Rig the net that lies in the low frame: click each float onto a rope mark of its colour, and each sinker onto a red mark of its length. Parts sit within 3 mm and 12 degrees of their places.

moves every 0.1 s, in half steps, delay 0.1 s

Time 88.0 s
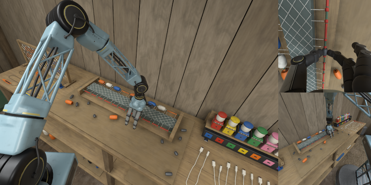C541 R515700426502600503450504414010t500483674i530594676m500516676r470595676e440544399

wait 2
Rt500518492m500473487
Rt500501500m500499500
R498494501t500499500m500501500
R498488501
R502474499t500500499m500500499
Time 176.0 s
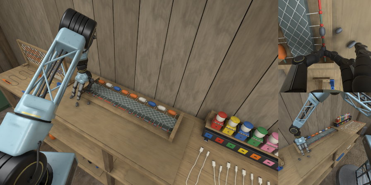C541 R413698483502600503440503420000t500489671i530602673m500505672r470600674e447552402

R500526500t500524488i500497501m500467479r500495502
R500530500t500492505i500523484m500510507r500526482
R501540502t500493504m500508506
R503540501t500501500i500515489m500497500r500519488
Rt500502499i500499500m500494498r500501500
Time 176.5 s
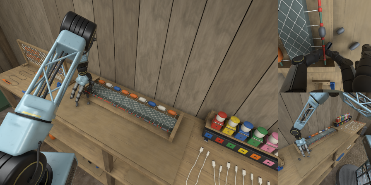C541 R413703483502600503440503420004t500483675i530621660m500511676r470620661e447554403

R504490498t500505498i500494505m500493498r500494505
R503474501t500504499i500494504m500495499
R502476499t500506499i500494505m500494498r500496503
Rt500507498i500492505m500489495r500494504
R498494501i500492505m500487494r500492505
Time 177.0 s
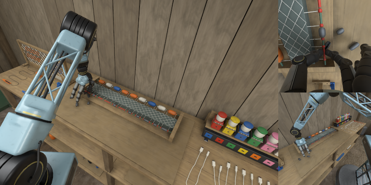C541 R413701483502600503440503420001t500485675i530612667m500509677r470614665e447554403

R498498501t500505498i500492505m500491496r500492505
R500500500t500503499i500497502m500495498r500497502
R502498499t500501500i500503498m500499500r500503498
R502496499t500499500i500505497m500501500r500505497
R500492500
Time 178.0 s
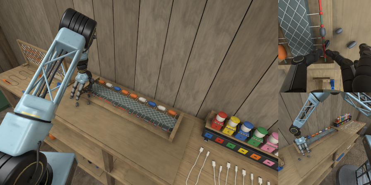C541 R413696483502600503439504421012t500480675i530615665m500515677r470616664e447550401

R508478502505508497500t500487501i500508493m500514501r500507494
R513486502506510499500t500487501i500506495m500513501r500505496
R513490502506510499500t500487500m500512500
R514494501507510496500t500487500m500512500
R513496502507512496500t500487500i500501499m500512500
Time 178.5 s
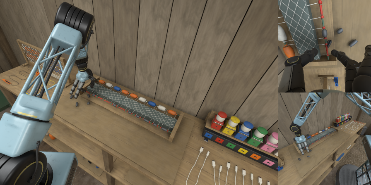C541 R416692484505600508433509426050t500462676i530624657m500535678r470625657e445545398

R513498502507512496500t500487500m500512500
R515498503509512495500t500488500m500512500
R514498504509512495500t500488500m500512500
R513500502507512496500t500490500m500510500
R514502501507512496500t500494500
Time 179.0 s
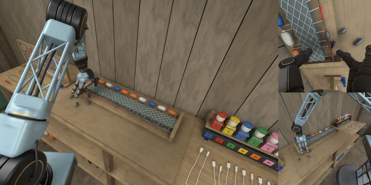C541 R419692485509599514426516434081t500446676i530624657m500551678r470624657e441542397

R515502503508512493500
R513500502508512493500
R513502502506512494500
R513504502505510497500
R507506501
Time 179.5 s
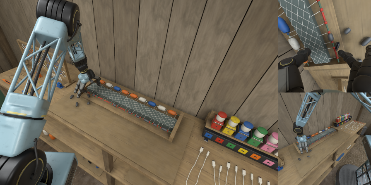C541 R424692486515597519420523445090t500443676i530624657m500555678r470624657e434540397

R500506500
R500504500
hold
hold
R505516497501504497500
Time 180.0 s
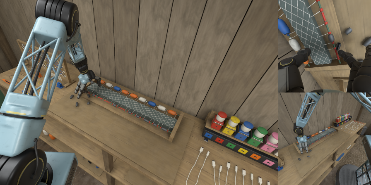C541 R424693486515597519420524445090t500443676i530624657m500555678r470624657e434540397

R509532495501506497500
R508534498500506500500
R505524502500502500500
R504514500
R502512499
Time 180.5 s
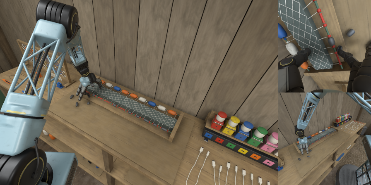C541 R425699485517597519418524448089t500443676i530624657m500555677r470624657e432543399

R503512501
R503512501
R500512500
R496512497
R495512498m500502502
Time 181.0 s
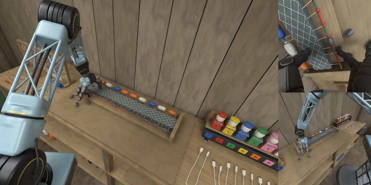C541 R425699485515597518418523447089t500443676i530624657m500555677r470624657e433544400

R495512498
R492506498
R493500495
R494502497
R492502498m500499500
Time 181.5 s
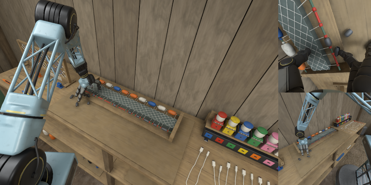C541 R423701484517597519418524448091t500442676i530624657m500557679r470624657e430544400

R491502496
R494500497m500499499
R496500497
hold
hold
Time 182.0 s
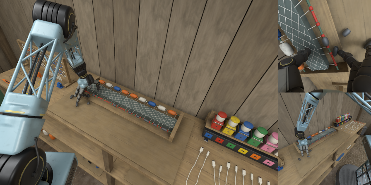C541 R422701484517597519419525448090t500443676i530624657m500555678r470624657e428544400

R500498500
R497496499
hold
R497498499
R499498498
R496494497
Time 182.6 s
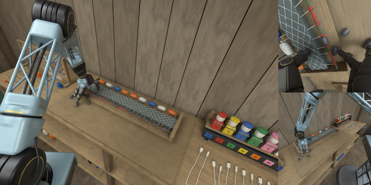C541 R421701484517597519419525448090t500443676i530624657m500555678r470624657e428543400

R494492497
R495484498
R497478499
R505476502
R513480507
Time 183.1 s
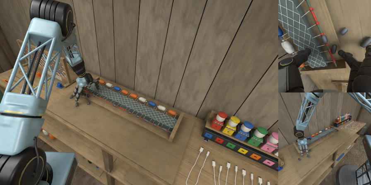C541 R420697483517597519419525448090t500442676i530624657m500555678r470624657e428541398

R517484511
R517486511
R511490508
hold
R500500500
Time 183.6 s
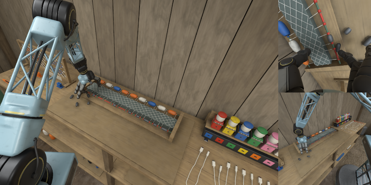C541 R424693485517597519418525448090t500442676i530624657m500555678r470624657e432540397

hold
hold
R505514504500492500500
R507526508501484502500
R508530507501486502500
R505522504
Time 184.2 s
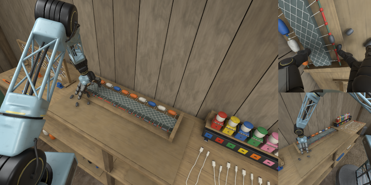C541 R425697486515597520422524442090t500442676i530624657m500555678r470624657e434543399

R503514501
R500510500
R503510501500500500500
Rm500502501
R500508500
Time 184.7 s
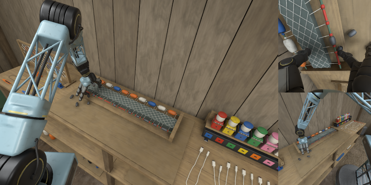C541 R425699487514597520423523441088t500442676i530624657m500554677r470624657e435544400

R496508497m500503502
R493508495
R493510495m500505502
R493510495
R491510496m500509502
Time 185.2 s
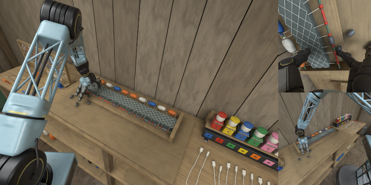C541 R424699486513597520423523441084t500442676i530624657m500550678r470624657e435544399

R491510496m500511501
R493512495m500511501
R495510496
R495504496m500501500
Rm500498500
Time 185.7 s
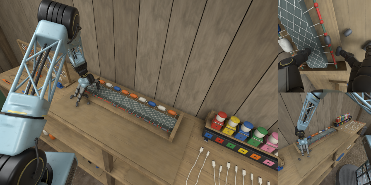C541 R421701484514597520423523441097t500442676i530624657m500562679r470624657e432544400

Rm500496500
Rm500495500
R500500500m500495500
R498498501m500495500
Rm500496500
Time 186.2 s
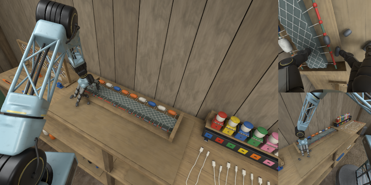C541 R421701484514597520423524441092t500443676i530624657m500558678r470624657e431544400

R500496500m500497500
R499496498m500499500
R496494497
R495492496
R495484496
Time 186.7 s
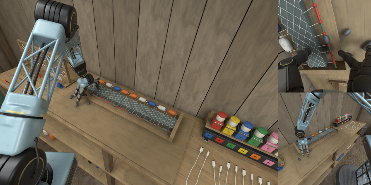C541 R421700484514597521423524441090t500442676i530624657m500555678r470624657e431543399

R497476499
R508474507
R518478516
R517486514
R509490509
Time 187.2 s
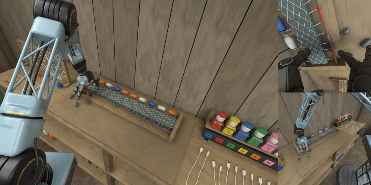C541 R422694486514597521423524441090t500442676i530624657m500555678r470624657e433540397

hold
R501498502
hold
hold
hold
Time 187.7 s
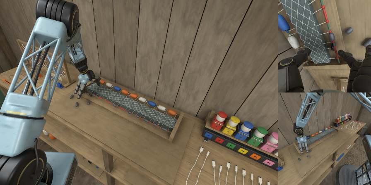C541 R423693487514597521423524441090t500442676i530624657m500555678r470624657e434540397

hold
hold
R496496497495496498500
R490492494487492498500
R478494489475486495500
R466498484464478492500
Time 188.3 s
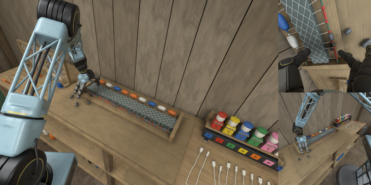C541 R422692485515598515426521437090t500442676i530624657m500555678r470624657e436542398

R456502481453474489500
R451502477448472485500
R452508478452476483500
R457514480461480482500
R472520486474488485500
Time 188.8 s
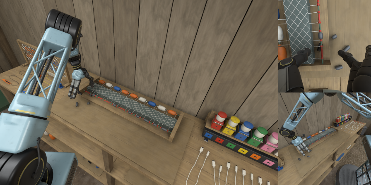C541 R410693479526595481444499417090t500442676i530624657m500555678r470624657e428559409

R484520491484494491500
R494516497
R499510498
hold
R500500500
